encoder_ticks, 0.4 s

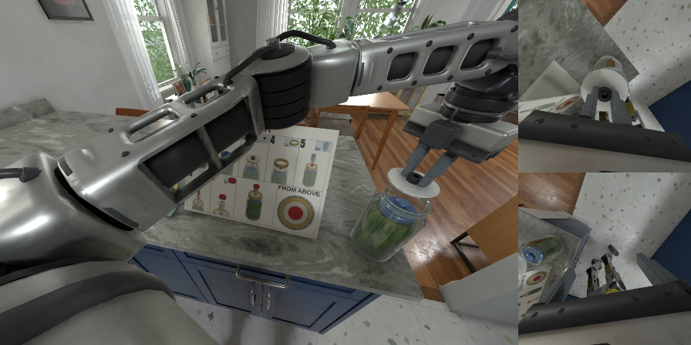R joints 155 68 -123 110 121 -109 70, 330 -330 338, 0 0 -100, -50 -87 0, 110. L joints 103 -10 -87 50 -81 99 -156, 489 -88 241, 1 0 -100, -60 -80 -1, 23. Torso joints 469. Base. Head 31 40. Camera 113 44 461, 65 40 -64, 52 -86 0
3811,2822,647,3299,3421,809,2845,110,3225,1932,1059,2611,1128,3175,275,23,469,0,0,2048,2403,2504

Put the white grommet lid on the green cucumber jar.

3811,2822,647,3300,3421,809,2846,110,3199,1941,1048,2664,1119,3148,314,1,469,0,0,2048,2402,2503
